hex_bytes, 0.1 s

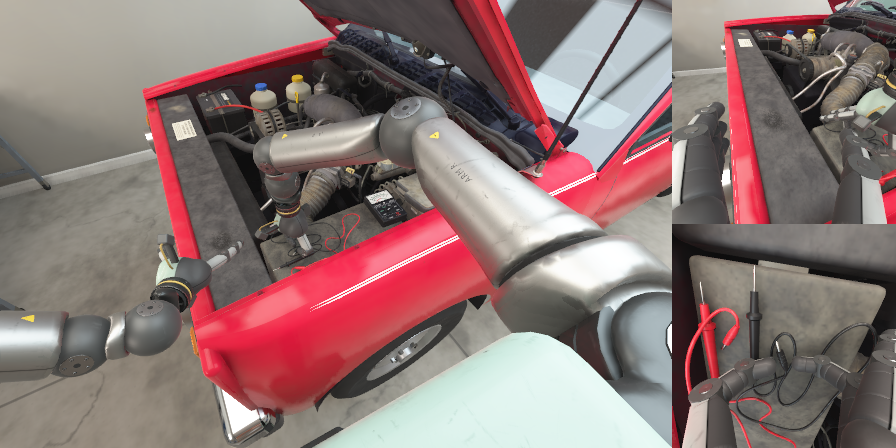R -107 636 476, 5 100 -6, -67 8 74, 15, tips 0 -17 129, 23 102 130, 0 16 130, -23 102 130. L -292 501 374, -11 40 91, 99 -1 12, 126, tips 0 76 145, 23 -74 147, 0 -74 147, -23 -74 147. Base. Head -25 48. Camera 1647, 0 74 67, 100 0 0

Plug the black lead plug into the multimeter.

7FC7FE815800800800E03800800800800800800800800800800800800800800800800800800000800800800800800800800800800800800800800800800800800
